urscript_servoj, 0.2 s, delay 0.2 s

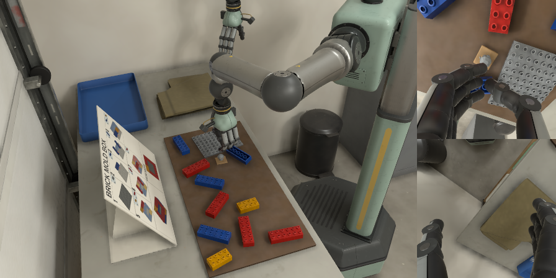R joints 127 -1 -120 78 -69 42 77, 560 23 232, 0 0 -100, 0 100 0, 126, tips 0 -75 145, 23 74 147, 0 74 147, -23 74 147. L joints -17 99 11 122 -81 4 -77, 366 456 76, -1 0 -100, 93 -37 -1, 2, tips 0 6 141, 23 -8 145, 0 -13 146, -23 -9 145. Torso joints 671. Base. Camera -160 1326 938, 43 -64 -64, -85 -52 -6
servoj([2.2090, -0.0202, -2.0872, 1.3572, -1.1975, 0.7311, 1.3477]) # right
rq_move(0) # right
set_thumb([0.000, -0.075, 0.145]) # right
set_index([0.023, 0.074, 0.147]) # right
set_middle([0.000, 0.074, 0.147]) # right
set_ring([-0.023, 0.074, 0.147]) # right
servoj([-0.2951, 1.7274, 0.1892, 2.1336, -1.4088, 0.0731, -1.3446]) # left
rq_move(252) # left
set_thumb([0.000, 0.006, 0.141]) # left
set_index([0.023, -0.008, 0.145]) # left
set_middle([0.000, -0.013, 0.146]) # left
set_ring([-0.023, -0.009, 0.145]) # left
set_torso([0.671])
set_base([0.000, 0.000, 0.0000])

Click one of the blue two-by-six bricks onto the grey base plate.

servoj([-0.2993, 1.7236, 0.1969, 2.1327, -1.4109, 0.0730, -1.3488]) # left
rq_move(255) # left
set_thumb([0.000, 0.006, 0.145]) # left
set_index([0.023, -0.005, 0.147]) # left
set_middle([0.000, -0.007, 0.147]) # left
set_ring([-0.023, -0.004, 0.147]) # left
set_base([0.000, 0.000, -0.0004])
